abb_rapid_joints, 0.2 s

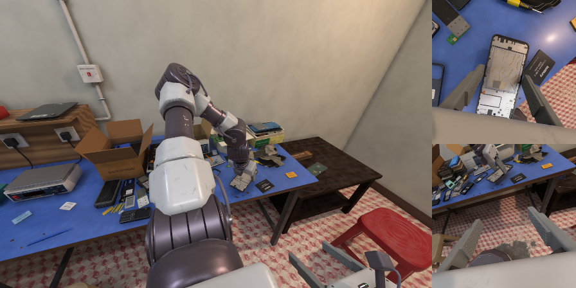R joints 62 15 -66 125 -57 -21 -91, 349 187 143, -1 86 -51, 100 0 -2, 92. L joints 2 114 -37 123 -37 -20 -28, 354 562 50, 34 26 -90, 61 -79 0, 75. Torso joints 609. Camera 78 89 580, 22 80 -55, 96 -27 0
T_ROB_R: MoveAbsJ [62.4,14.6,-65.5,125.3,-57.4,-21.4,-91.1], vmax, fine, tool0;
T_ROB_R: g_MoveTo 92.0;
T_ROB_L: MoveAbsJ [1.8,113.8,-36.8,122.9,-37.0,-19.6,-28.1], vmax, fine, tool0;
T_ROB_L: g_MoveTo 75.3;
Set_torso [608.6];

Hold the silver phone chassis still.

T_ROB_R: MoveAbsJ [57.6,11.0,-67.4,120.7,-53.4,-24.8,-98.9], vmax, fine, tool0;
T_ROB_L: MoveAbsJ [-4.3,112.2,-27.1,124.7,-46.1,-22.9,-13.6], vmax, fine, tool0;
T_ROB_L: g_MoveTo 70.0;
